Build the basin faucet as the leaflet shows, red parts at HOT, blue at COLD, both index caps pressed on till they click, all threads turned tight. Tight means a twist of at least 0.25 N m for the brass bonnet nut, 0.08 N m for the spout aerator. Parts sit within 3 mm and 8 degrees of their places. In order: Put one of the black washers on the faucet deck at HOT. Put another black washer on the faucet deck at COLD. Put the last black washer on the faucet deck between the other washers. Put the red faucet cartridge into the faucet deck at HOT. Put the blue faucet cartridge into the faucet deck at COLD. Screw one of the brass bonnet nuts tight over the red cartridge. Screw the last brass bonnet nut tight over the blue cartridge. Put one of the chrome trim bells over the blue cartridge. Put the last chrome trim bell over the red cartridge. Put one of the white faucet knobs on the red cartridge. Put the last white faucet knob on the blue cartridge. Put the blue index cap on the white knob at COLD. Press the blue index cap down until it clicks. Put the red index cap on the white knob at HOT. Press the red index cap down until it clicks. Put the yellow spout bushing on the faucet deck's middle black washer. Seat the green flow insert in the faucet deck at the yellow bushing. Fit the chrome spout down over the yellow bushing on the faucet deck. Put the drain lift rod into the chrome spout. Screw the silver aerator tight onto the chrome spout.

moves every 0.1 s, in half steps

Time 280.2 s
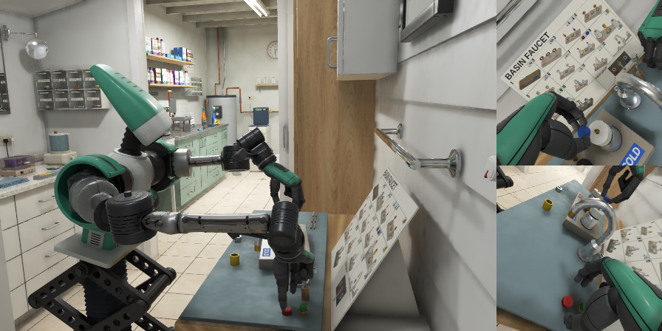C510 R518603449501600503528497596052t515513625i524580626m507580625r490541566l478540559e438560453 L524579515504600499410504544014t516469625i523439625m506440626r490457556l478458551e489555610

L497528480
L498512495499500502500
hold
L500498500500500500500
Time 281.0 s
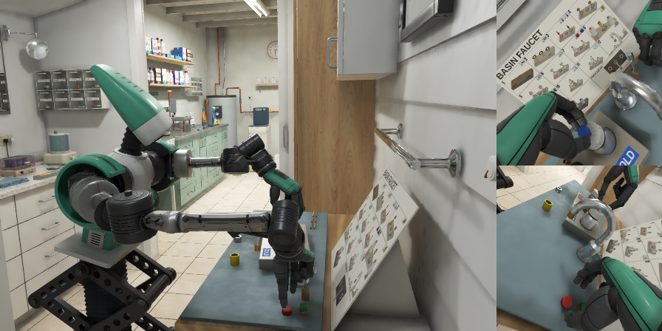C510 R518602449501600503528497596044t515517625i524576626m507576625r490541566l478540559e439560453 L523582513504600500410503544014t516469625i523439625m506440626r490457556l478458551e488557607

Rt500503500m500498500 L499506497
Rt500508499i500496499m500496499r500500498l501500499 L498508499t499487496
Rt500501500i500499500m499500500r500499500l501499501 L500508500
Rr500500501 L499508502
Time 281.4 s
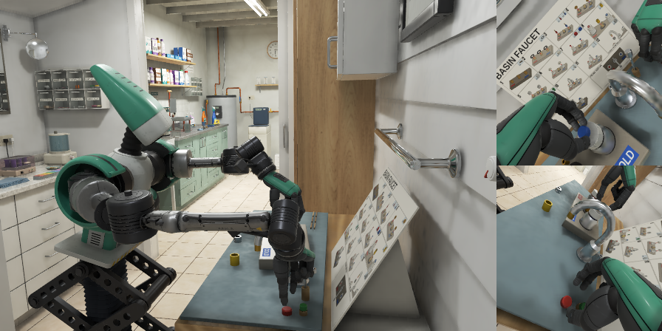C510 R518602449501600503528497596036t515522624i524573625m506573625r490540565l479539559e439560453 L523584513505600501410504544014t515469625i523439625m506440626r490457556l478458551e488557607

Rm500501500l500500501 L500506500
L500506500
hold
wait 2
L500500500t500493498i500503499m500504498
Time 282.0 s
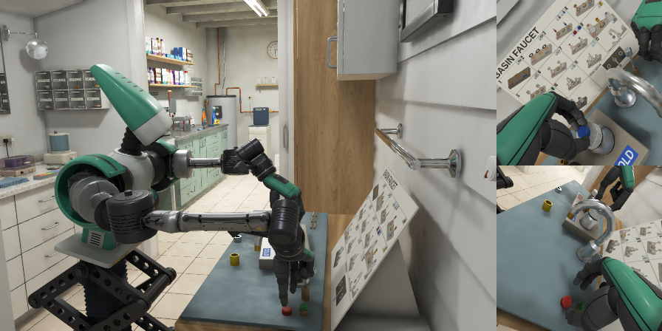C510 R518602449501600503528497596039t515520625i524574626m506574625r490540566l479539560e439560453 L523585513504600501410504544015t514469625i523439625m506440626r490457556l478458551e488558607

L500502500t500501500i500501500m500501500
L500500500i500499500m500499500
L500496500t500501500i500498500m500498500
L497484501499500504500t500501500i500497500m500497500
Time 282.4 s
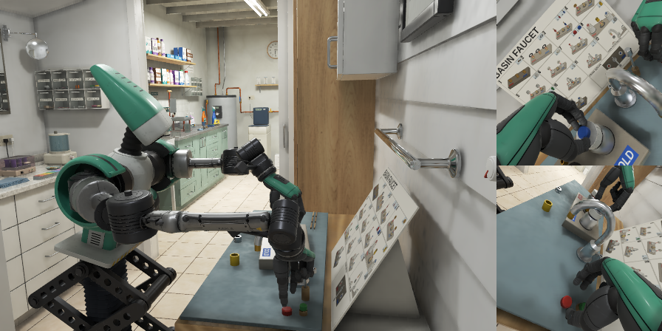C510 R518602449501600503528497596039t515520625i524574626m506574625r490540566l479539560e439560453 L523585513504600501410504544018t514471625i524438625m506438626r490457556l478458551e488558607

L497476501497500507500t500502500i500497500m500497500
L498480499497500507500t500503500m500497500
L500492500t500502499r500502503l501501503
Lt501500499i500499500
